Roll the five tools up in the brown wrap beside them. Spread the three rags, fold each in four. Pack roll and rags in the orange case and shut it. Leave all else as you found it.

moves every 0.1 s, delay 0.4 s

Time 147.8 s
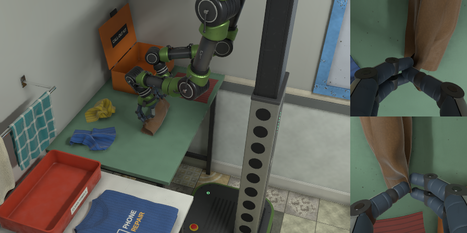C538 R487829726487599504407486534000t500493642i512510645m488509645e561748718 L468829678486599505593515466000t500500640i512498644m488497644e524747627

R493498502 L490497503500500501500
R493498503 L491497503
R493498503500500501500 L491497503
R494498502 L492497503
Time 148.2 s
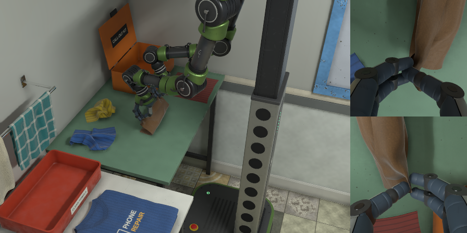C538 R484828727486599505407485534000t500493642i512510645m488509645e559748719 L465828679486599505593515466000t500500640i512498644m488497644e521747629

R496498501 L494498502
hold
R499499500
hold
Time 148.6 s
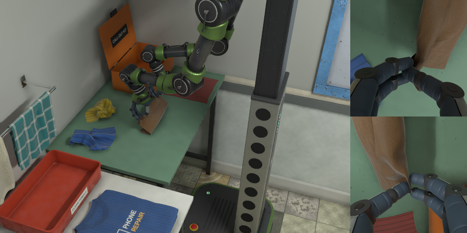C538 R482828728485599505407485534000t500493642i512510645m488509645e556747719 L462827680486599505593515466000t500500640i512498644m488497644e519746631

hold
hold
hold
hold
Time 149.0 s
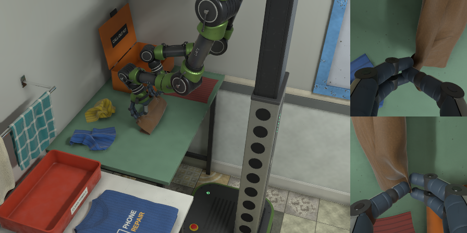C538 R480828728485599505407484534000t500493642i512510645m488509645e555747720 L460827681486599505593515466000t500500640i512498644m488497644e517745632

hold
hold
hold
hold
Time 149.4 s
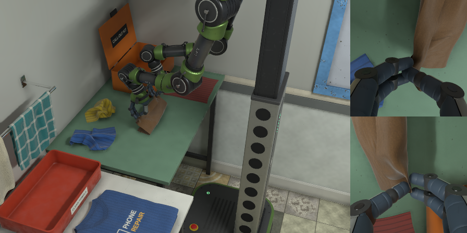C538 R480828728485599505407484534000t500493642i512510645m488509645e555747720 L460827681485599505593515466000t500500640i512498644m488497644e517745632

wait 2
R500500500 L500501500
R499502500500500499500 L499502500
R497504501 L497504500500500499500
R495505502500500498500 L496506501500500498500
R494506502499500498500 L495507501
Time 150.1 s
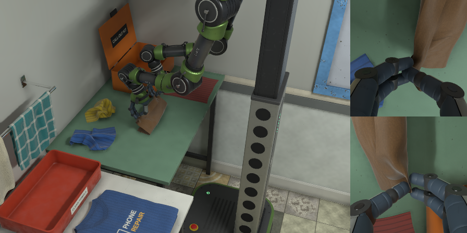C538 R480828728485599505407484534000t500493642i512510645m488509645e555747720 L460827681486599505593515466000t500500640i512498644m488497644e517745632

R494506502499500498500 L495507502500500498500
R494506502 L495507502499500498500
R495506502500500498500 L496507502
R496507502 L497507501499500499500
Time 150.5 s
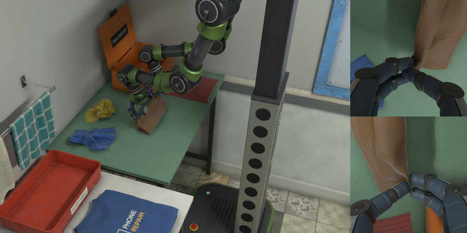C538 R479829729486599505407486534000t500493642i512510645m488509645e553746720 L459828681486599505593514466000t500500640i512498644m488497644e515744633

R496507502499500498500 L497507501500500499500
R496507501 L497508501500500498500
R497508501499500499500 L497508501
R497508501500500499500 L497508501499500498500
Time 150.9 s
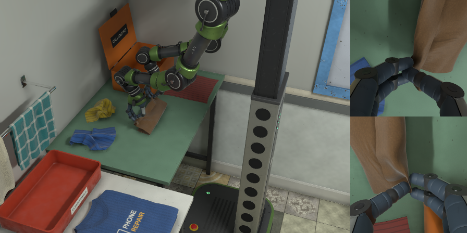C538 R477832730489599504407489534000t500493642i512510645m488509645e546744721 L457832682489599504593512466000t500500640i512498644m488497644e510741637

R498508501500500499500 L498508500
R498508501500500499500 L498508500
R498508501499500499500 L499508500500500499500
R498507500 L498507500500500499500
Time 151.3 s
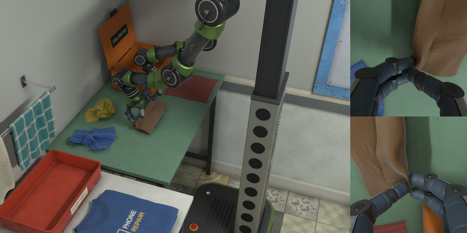C538 R475835730491600503407491534000t500493642i512510645m488509645e541742722 L456835683491600504593510466000t500500640i512498644m488497644e505739640

R498505500500500499500 L499505500
R500503500500500499500
hold
hold
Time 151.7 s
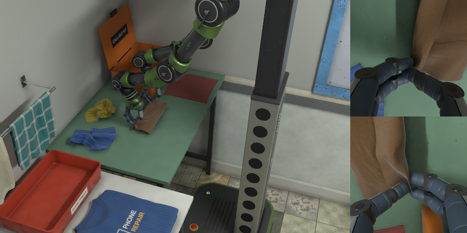C538 R474838731492600503406492534000t500493642i512510645m488509645e538740723 L455838683492600503593508465000t500500640i512498644m488497644e502736642

hold
hold
hold
hold
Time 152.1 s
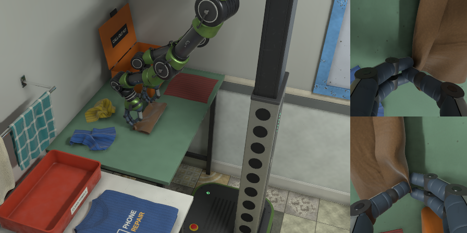C538 R473839731493600502406493534000t500493642i512510645m488509645e535738724 L454839683493600503594507465000t500500640i512498644m488497644e499734644

Rt500512494i500489495m500489495 Lt500492496i500508496m500508496
Rt500498500i500500499m500501499 Lt500507502i500494500m500495500
Rt500486503i500510501m500511501 Lt500521505i500483502m500483502
Rt500484504i500512502m500514502 Lt500522505i500482502m500482502
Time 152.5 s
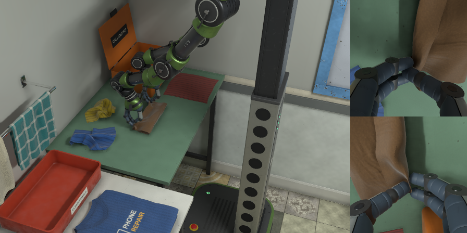C538 R474839731493600502406493534000t500493642i512510645m488509645e535738724 L454839683493600503594507465000t500500640i512498644m488497644e499734644

Rt500486503i500511502 Lm500486502
Rt500494501m500506501
hold
hold
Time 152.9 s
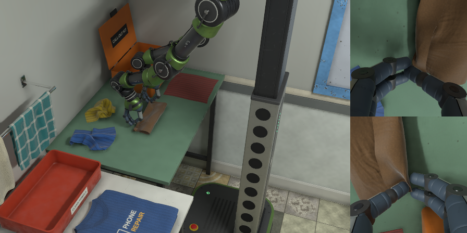C538 R474839731493600502406493534011t500486643i512514645m488514645e535738724 L454839683493600503594507465007t500512643i512488645m488488645e499734644

hold
hold
R502497499 L502497499t500501500
R502494499500500501500t500499500i500501500m500501500 L502495499500500501500t500502500i500499500m500498500
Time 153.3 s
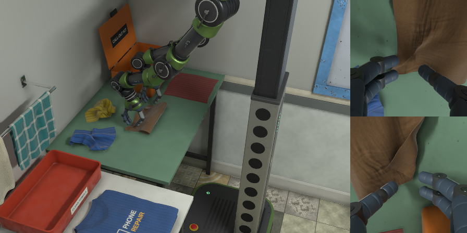C538 R474839731493600502406493534028t500477645i512522647m488522646e535738724 L454839683493600503594507465027t500522645i512478646m488478646e499734644

R503491499501500502500 L503491499500500502500
R503488499501500503500t500498500i500502500m500502500 L504489498501500502500t500502500i500498500
R504487498501500503500m500501500 L505487498501500503500
R503487498501500503500t500498500i500502500m500502500 L505487498t500502500i500498500m500498500
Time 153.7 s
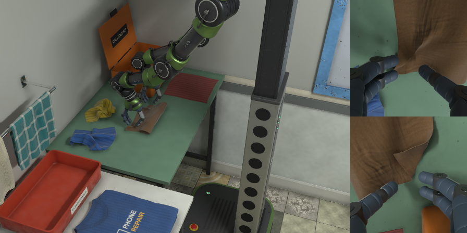C538 R474839731493600502406493534029t500477645i512522647m488522646e535739724 L454839683493600503594507465028t500523646i512478646m488478646e500734644

R503487499 L504486498501500503500t500501500
R503487499501500502500 L503487499t500501500
R503489499501500502500i500501500 L504489498501500502500i500499500
R503491499501500502500 L503491499501500502500
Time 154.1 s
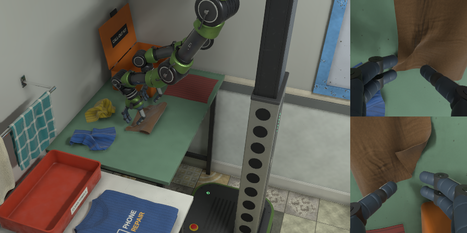C538 R474836731491600503407490534032t500475645i512524647m488524646e541742722 L455836683491600503593510466032t500525646i512476646m488476646e505738640

hold
hold
hold
hold
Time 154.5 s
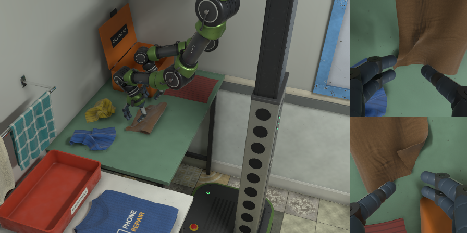C538 R475831730488599504407487534035t500474645i512525647m488525646e547744721 L456831682488599505593513466034t500526646i512475646m488475646e511742636

Rt500492500i500508500m500508500 L499497495500499501500t500501500i500499500m500499500
L498494489501497502500t500503500i500497500m500497500
L497491481502495503500
Rt500497500m500503500 L495488475503494504500t500504500i500496500m500496500
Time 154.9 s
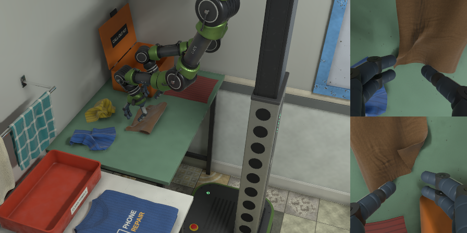C538 R475830730487599505407486534035t500474645i512525647m488525646e547744721 L456830682487599505593514466035t500527646i512475646m488475646e512742636

R502498495i500502500m500502500 L494487471503494505500
R502497491t500496500i500503500m500504500 L493486471503493505500t500504500i500496500m500496500
R502496485t500497500m500503500 L493487471503493505500
R502496480t500496500i500504500m500504500 L493487471503493505500t500503500i500497500m500497500
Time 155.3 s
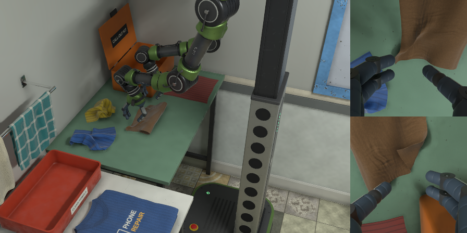C538 R475830731487599505407486534049t500467645i512532647m488532647e547744721 L455829679485599506594516469039t500529646i512473646m488473646e514744633

R502495477500500501500t500497500i500504500m500503500 L494488471503493505500
R502495477t500496500i500504500m500504500 L494489470503493504500t500503500i500497500m500497500
R502495477t500496500i500504500m500504500 L494490470503493504500t500502500
R502495477t500496500i500504500m500504500 L494491470503494504500t500503500i500497500m500497500
